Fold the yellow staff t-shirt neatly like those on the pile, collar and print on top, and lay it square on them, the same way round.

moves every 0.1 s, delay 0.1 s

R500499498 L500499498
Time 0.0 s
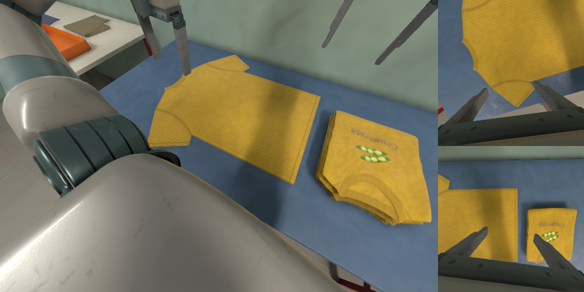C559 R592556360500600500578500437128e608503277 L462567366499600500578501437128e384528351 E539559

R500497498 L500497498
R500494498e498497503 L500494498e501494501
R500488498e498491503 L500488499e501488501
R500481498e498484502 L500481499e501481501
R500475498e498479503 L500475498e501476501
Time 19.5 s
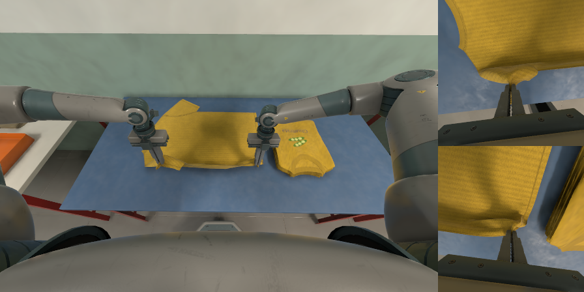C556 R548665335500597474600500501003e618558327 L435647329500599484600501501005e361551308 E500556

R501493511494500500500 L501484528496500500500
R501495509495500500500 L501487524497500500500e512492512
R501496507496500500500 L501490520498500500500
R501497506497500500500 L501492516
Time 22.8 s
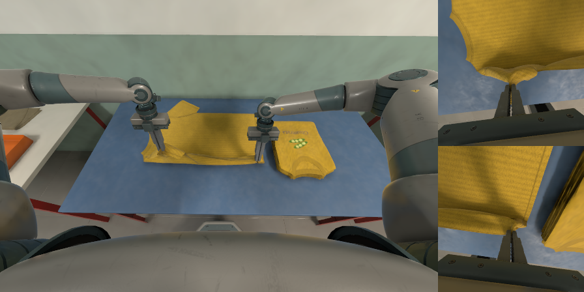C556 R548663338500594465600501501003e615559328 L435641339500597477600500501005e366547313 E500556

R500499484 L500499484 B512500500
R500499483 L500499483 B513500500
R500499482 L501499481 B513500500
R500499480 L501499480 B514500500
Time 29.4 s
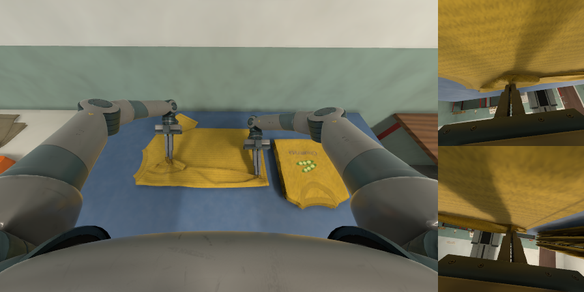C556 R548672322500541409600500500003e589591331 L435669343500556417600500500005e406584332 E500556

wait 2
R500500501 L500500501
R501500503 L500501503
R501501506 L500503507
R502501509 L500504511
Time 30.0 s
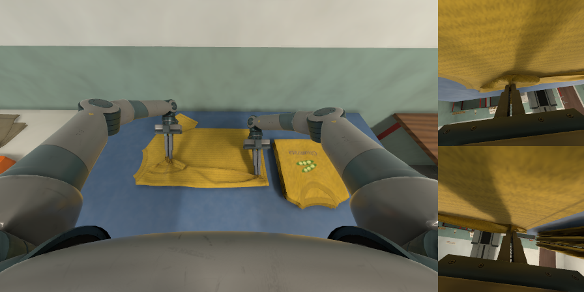C556 R548672323500541409600500500003e589591332 L435669343500556417600500501005e407584332 E500556

R502502513500499500500 L500505514
R503502515 L500505516
R502502514 L500506516500501500500
R502501512 L500505513499501500500
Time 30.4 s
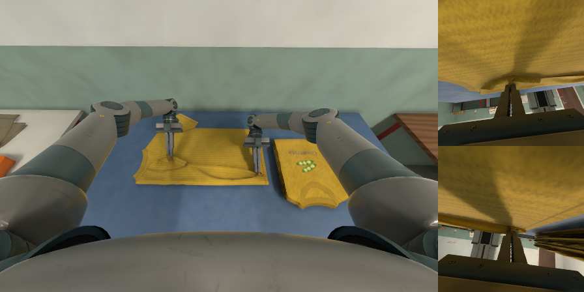C556 R549673327500540409600500500003e585593332 L435671348501556417600500501005e414587333 E500556

R502500509 L499505504497500501500e553522499
R501500506e485503503 L498504498e546519499
R501500503 L499501500500500501500e539517497
R501499502 L501497506503501500500e532514496
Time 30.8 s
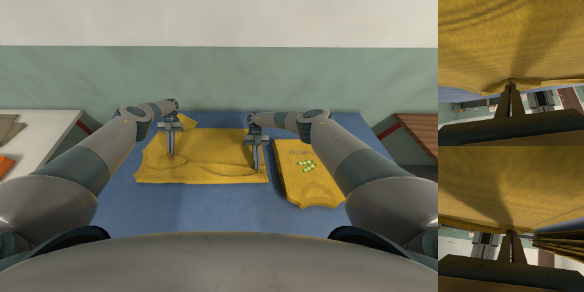C556 R549673331500540409600500501003e581594332 L434673351501553415600500501005e428593334 E500556

L502496505e522511496
L502496501502501500500
hold
hold
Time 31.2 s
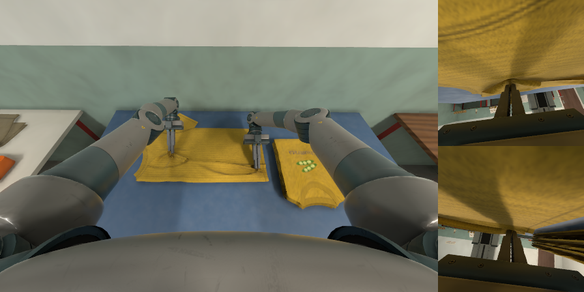C556 R549673332501541409600500501003e580593333 L435672354500555417600500500005e436596333 E500556

hold
hold
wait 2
R500498497501500499500 L498495493e475476509
R500496496503500499500 L499491490502500500500e456458514
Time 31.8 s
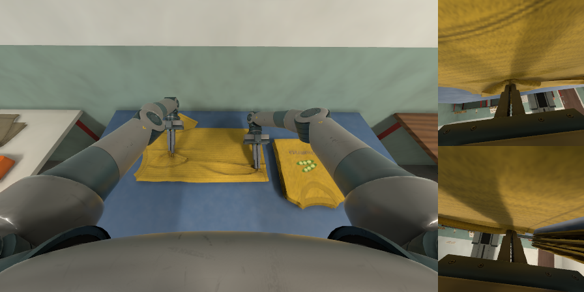C556 R549673332501541409600500501003e580593333 L435672354500556417600500500005e436596333 E500556

R499494494504500499500 L500486487e448451512
R499493493505500500500 L502484486504499499500
R499492491505500500500 L502483485504499499500
R500491491505500500500 L502482484504499499500e461473499
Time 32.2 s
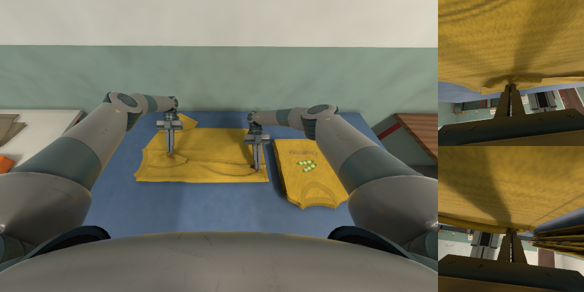C556 R549672330501544410600499501003e584590333 L435669350500557418600500500005e421582337 E500556

R500491490506501500500 L501481482504500500500e460478495
R499490489506501500500 L501479481504500500500e459480491
R499488488507501501500 L500476479505500500500
R499488486508500500500 L500475476506499499500
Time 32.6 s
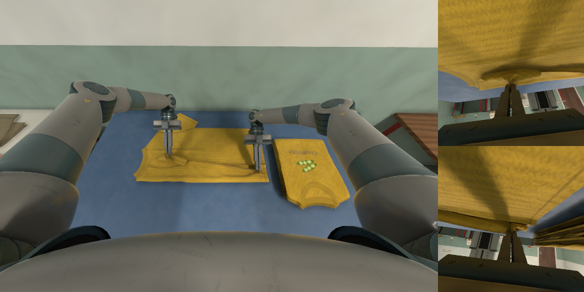C556 R549669327501550414600499501003e592584333 L435663345500561421600501500005e407572336 E500556

R499487485510500500500 L501473473506499499500
R499487483510500500500 L501471470506499499500
R499486482511500500500 L501467467507500500500
R499486480512500500500 L501464464507500500500e457472478
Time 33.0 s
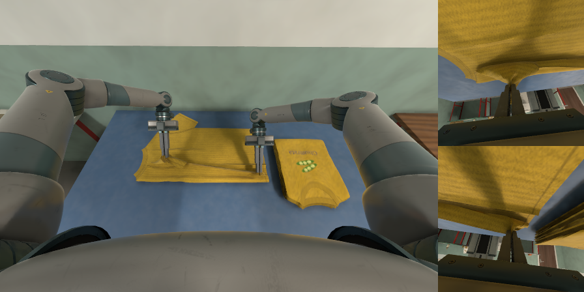C556 R549665323501559420600499501003e600577332 L435655337501567426600500501005e393562332 E500556

R499486478514500500500e527474493 L501461462508500500500
R499486476514500500500e526474492 L500460459508500500500
R498487475514501501500e525474491 L500463457509500500500
R498491474515500501500 L500471454509500500500
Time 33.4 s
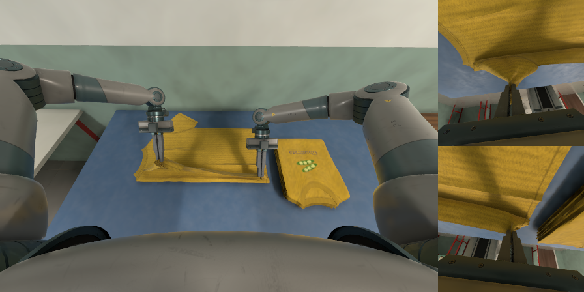C556 R548661316502571430600499501003e610568330 L435643325500574433600500500005e379551324 E500556

R498496473515500501500 L501484451507500500500
R498501473515500500500 L500496448506500500500
R498506473514500500500 L500509445505500500500
R498509474514500500500 L499519444504500500500
